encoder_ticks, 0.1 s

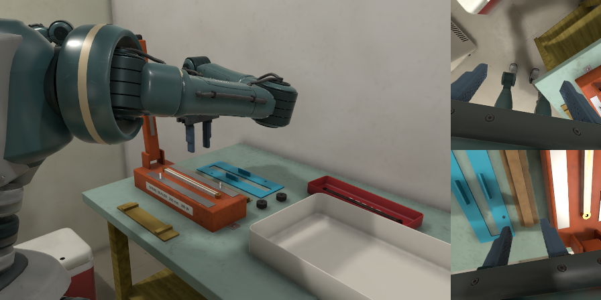R joints 70 53 -69 100 -101 96 -6, 470 -268 106, 0 0 -100, -77 64 0, 43. L joints 87 26 -77 93 88 -102 66, 473 87 192, 0 0 -100, 0 -100 0, 110. Torso joints 394. Base. Camera -517 -463 462, 93 11 -34, 12 -99 0
2841,2645,1262,3183,896,3145,1979,43,3036,2344,1176,3106,3047,886,2803,110,394,0,0,2048

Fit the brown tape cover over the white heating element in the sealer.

2809,2679,1241,3202,884,3068,1969,34,3036,2344,1176,3106,3047,886,2803,110,393,0,0,2048
